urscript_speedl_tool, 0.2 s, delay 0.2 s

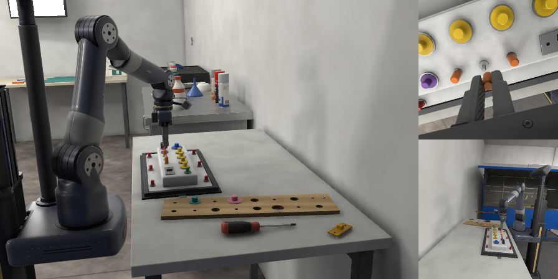R -169 410 1498, -1 100 -1, 15 -1 -99, 12. Base. Camera 531, -1 26 97, 100 3 0

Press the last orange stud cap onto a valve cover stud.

speedl(in_tool([0.000, -0.003, 0.004, 0.00, 0.00, 0.00]), a=5)
rq_move(255)
set_base([0.000, 0.000, 0.00])
